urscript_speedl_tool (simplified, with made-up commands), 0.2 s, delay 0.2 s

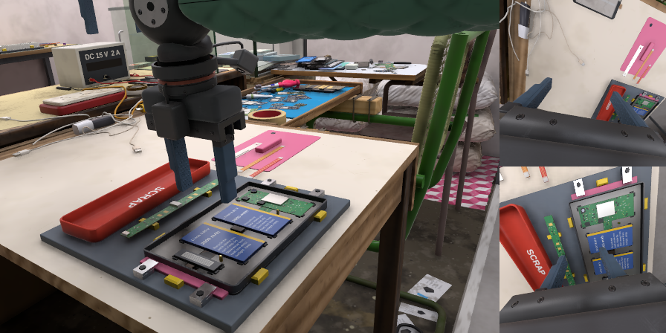R -67 200 447, 4 100 6, 82 0 -57, 61. L -236 18 741, 0 100 0, 88 0 -48, 110. Camera 253, -2 37 93, 100 6 0

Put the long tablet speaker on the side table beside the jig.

right: speedl(in_tool([-0.148, 0.098, 0.031, 0.01, -0.11, 0.00]), a=5)
right: rq_move(115)
left: speedl(in_tool([0.000, 0.000, 0.000, 0.00, 0.00, 0.00]), a=5)
left: rq_move(0)
